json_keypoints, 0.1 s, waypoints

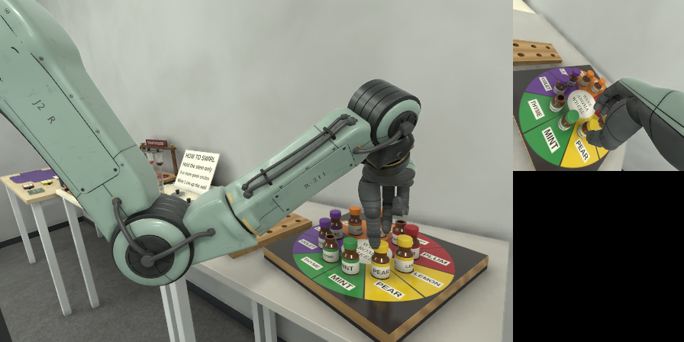R 618 35 124, 0 0 -100, 68 73 0, 47, tips 19 23 149, 30 89 150, 8 89 150, -13 50 75. Base. Camera 307 -401 384, 19 95 -24, 97 -22 -8
{"arm": {"points": [617.5, 35.7, 244.1, 594.6, 10.9, 124.2, 640.5, 59.8, 124.0], "thumb": [19.2, 23.1, 148.6], "index": [30.3, 89.2, 150.0], "middle": [7.9, 89.3, 149.8], "ring": [-13.4, 49.9, 75.1]}, "base": [0.0, 0.0, 0.000]}

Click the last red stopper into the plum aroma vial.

{"arm": {"points": [595.8, 57.9, 258.0, 572.6, 32.1, 138.1, 618.6, 83.0, 137.9], "thumb": [19.4, 22.2, 148.4], "index": [30.3, 89.0, 150.0], "middle": [7.8, 90.3, 149.8], "ring": [-13.4, 47.9, 79.1]}}
